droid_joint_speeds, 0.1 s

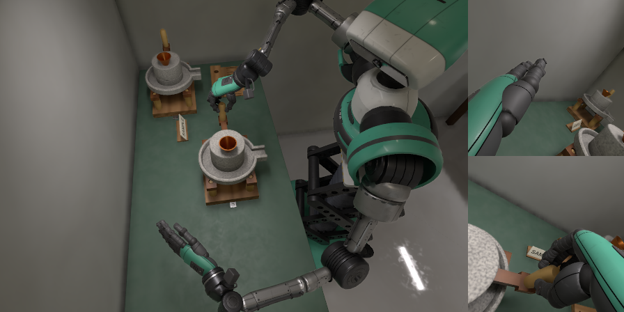R joints 117 36 -105 116 65 -75 83, 494 -47 264, 3 -3 -100, 100 3 3, 16, tips 15 34 123, 21 63 125, 3 67 125, -12 61 122, -28 63 110. L joints 11 33 26 85 110 -76 -1, 492 355 231, 8 -97 -23, -98 -4 -19, 30, tips 55 -104 74, 27 -144 96, 4 -153 102, -18 -145 98, -40 -123 85. Torso joints 260. Base. Camera 354 615 976, 8 -55 -83, -99 -15 0

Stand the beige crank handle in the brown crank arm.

[0.00, 0.00, 0.00, 0.00, 0.00, 0.00, 0.00, 0.99, -0.002, -0.092, 0.041, -0.002, 0.050, 0.020, -0.003, 0.052, 0.021, 0.000, 0.000, 0.000, 0.000, 0.000, 0.000, 0.00, 0.00, 0.00, 0.00, 0.00, 0.00, 0.00, 0.69, 0.000, 0.000, 0.000, 0.000, 0.000, 0.000, 0.000, 0.000, 0.000, 0.000, 0.000, 0.000, 0.000, 0.000, 0.000, 0.000, 0.000, 0.000, 0.00]
